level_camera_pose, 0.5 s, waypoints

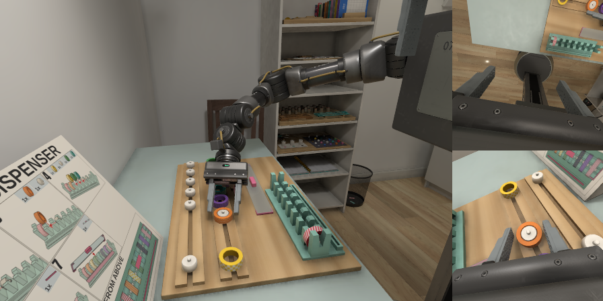R -20 344 487, -11 57 -81, -99 0 13, 52. L 226 -2 262, 0 100 0, -6 0 100, 110. Camera 389, -1 37 93, 100 4 0
R495586372489557419401500513052 L557499316500600500494500600110

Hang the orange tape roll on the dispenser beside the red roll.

R495588372489557419401500513032 L556499316
